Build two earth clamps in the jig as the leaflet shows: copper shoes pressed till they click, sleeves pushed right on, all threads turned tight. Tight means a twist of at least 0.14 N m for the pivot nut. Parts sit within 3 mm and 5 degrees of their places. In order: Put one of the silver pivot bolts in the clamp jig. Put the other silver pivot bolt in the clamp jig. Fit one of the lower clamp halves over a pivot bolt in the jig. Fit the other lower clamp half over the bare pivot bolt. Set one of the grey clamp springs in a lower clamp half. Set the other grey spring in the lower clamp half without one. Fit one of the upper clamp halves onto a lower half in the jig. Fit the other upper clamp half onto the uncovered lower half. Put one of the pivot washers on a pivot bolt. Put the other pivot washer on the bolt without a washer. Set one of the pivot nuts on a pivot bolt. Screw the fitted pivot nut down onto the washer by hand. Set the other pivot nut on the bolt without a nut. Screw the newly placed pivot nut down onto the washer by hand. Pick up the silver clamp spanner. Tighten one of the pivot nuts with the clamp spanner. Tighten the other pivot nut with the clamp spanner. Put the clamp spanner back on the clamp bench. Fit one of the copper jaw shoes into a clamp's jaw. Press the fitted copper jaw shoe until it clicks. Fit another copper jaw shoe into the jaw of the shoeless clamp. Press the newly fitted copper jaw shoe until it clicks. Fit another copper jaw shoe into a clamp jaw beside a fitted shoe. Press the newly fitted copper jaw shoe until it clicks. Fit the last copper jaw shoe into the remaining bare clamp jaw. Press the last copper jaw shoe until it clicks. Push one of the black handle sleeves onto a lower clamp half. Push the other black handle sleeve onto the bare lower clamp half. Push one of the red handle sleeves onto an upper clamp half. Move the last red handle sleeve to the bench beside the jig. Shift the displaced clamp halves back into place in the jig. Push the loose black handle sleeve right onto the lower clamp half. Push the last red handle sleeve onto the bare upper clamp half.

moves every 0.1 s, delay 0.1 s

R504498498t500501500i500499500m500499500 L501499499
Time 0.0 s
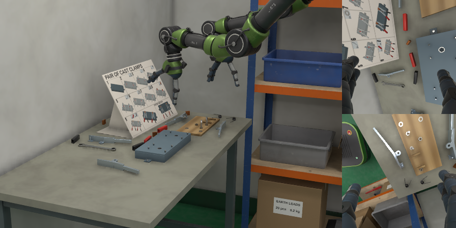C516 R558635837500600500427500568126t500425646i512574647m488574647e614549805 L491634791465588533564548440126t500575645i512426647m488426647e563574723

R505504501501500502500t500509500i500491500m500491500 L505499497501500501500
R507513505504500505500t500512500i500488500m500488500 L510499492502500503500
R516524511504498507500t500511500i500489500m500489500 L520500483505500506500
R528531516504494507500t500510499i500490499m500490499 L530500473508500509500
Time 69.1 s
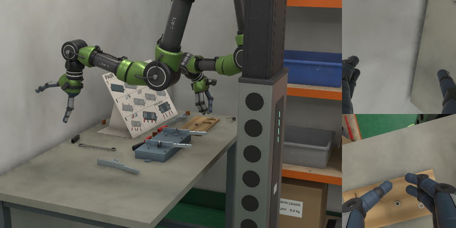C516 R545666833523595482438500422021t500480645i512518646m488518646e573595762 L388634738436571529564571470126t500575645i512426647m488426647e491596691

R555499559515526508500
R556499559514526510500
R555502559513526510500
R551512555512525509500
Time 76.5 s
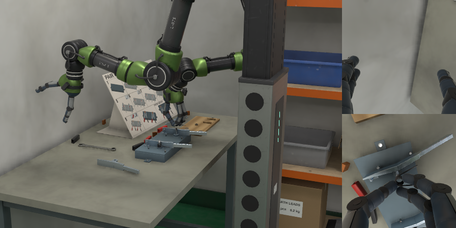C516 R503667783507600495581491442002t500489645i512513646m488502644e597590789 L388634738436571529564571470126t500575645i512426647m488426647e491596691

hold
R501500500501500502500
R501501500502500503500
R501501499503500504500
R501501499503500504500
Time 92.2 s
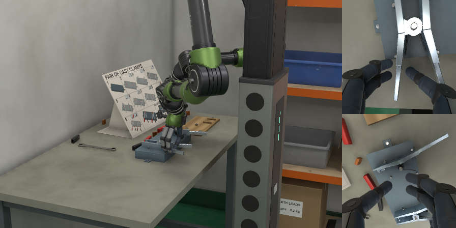C516 R502658783500600500580500440022t500480645i512519646m488518646e599589792 L499676732486599491560516578021t500520646i512481647m488481646e525591647

R501500512499530503500 L494472499502497498500
R501501517498542504500 L488462498504494496500
R501502521497551505500 L478458498506489493500t500501500
R501502523497556506500 L471462497508485491500
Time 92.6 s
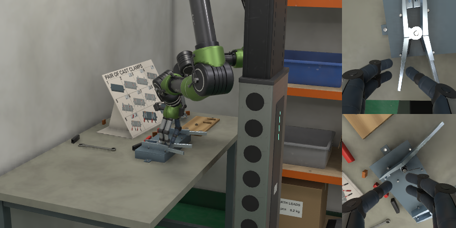C516 R502658789495600498540501408022t500480645i512519646m488518646e597590790 L494663731492600495554509583022t500520646i512481647m488481646e531590646

R501502523498557507500 L472474497507486492500
R502503522498558508500 L478485498505489494500
R501503522497558509500 L488494499503494496500
R501503521496559510500 L494498499
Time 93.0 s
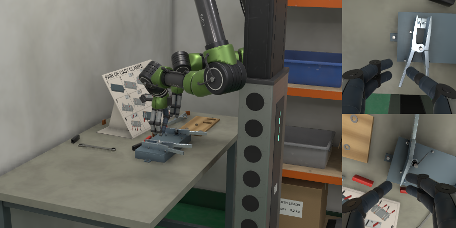C516 R503659796486599501481499402022t500480645i512519646m488518646e592592785 L487658731499600500545500590022t500521646i512481647m488481646e538590653

R501503521496559511500
R502503520496559511500
R501503520495559511500
R501503519494559512500
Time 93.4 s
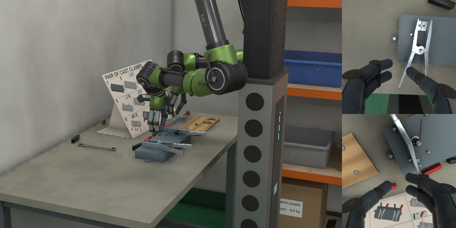C516 R503661803476597509423487437022t500480645i512519646m488518646e588594780 L487658731500600501544499590022t500521646i512481647m488481646e539590654

R500502520493560512500
R500502519493560512500
R500501519492560512500
R500501519492560512500
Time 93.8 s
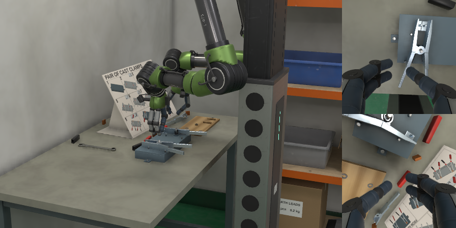C516 R503661810473594521405470512022t500480645i512519646m488518646e583595774 L487658731500600501544499590022t500521646i512481647m488481646e539590654

R499501519492560512500
R499501519492560512500
R499500519491560512500
R498499520491559512500
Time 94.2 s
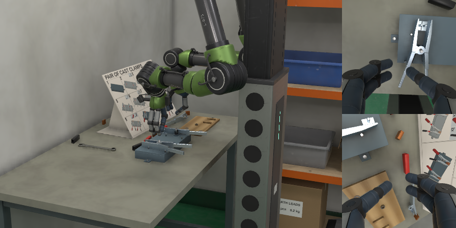C516 R503662816477593530435463566022t500480645i512519646m488518646e579595770 L487658731500600501544500590022t500521646i512481647m488481646e539590654

R498498520490559512500
R498498521490559511500
R498498521490558510500
R498498522490558510500
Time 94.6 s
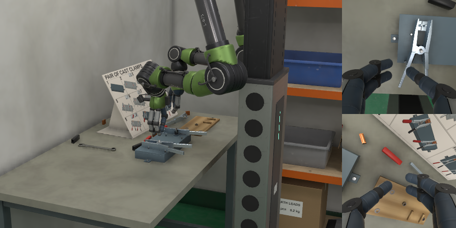C516 R502661825488594532507469595022t500480645i512519646m488518646e575596767 L487658731500600501544499590022t500521646i512481647m488481646e539590654

R499497522490557509500
R499497523489557508500
R500496524489556507500
R499496525489556506500
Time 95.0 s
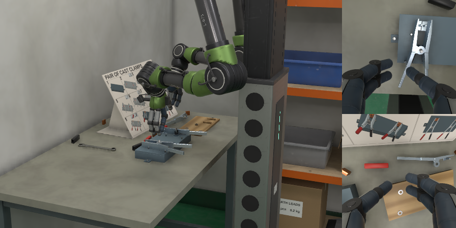C516 R502660832498597524568484572022t500480645i512519646m488518646e571596766 L487658731500600501544499590022t500521646i512481647m488481646e539590654

R500496525490555504500
R500497525490555503500
R500497526491554502500
R501498526491554502500
